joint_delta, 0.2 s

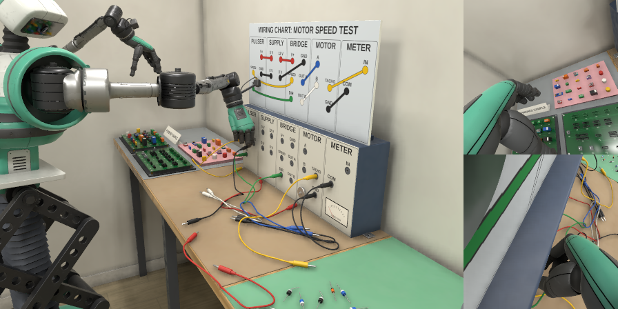R joints 92 29 -89 56 69 -94 146, 657 -269 123, 34 22 -92, -38 -86 -34, 0, tips 15 41 124, 16 57 125, 6 43 73, -10 40 65, -21 39 59. L joints 98 40 -62 108 66 -100 58, 512 113 353, 0 0 -100, -100 0 0, 96, tips 15 12 123, 21 -106 124, 4 -106 125, -13 -107 122, -28 -104 102. Torso joints 255. Base. Camera -320 -1164 510, 67 67 -31, 70 -71 -1

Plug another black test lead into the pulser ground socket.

R502507501515500496504500t501502499i501496499m500500501r500500501l500500500 L500500500499500500500500 B500500500
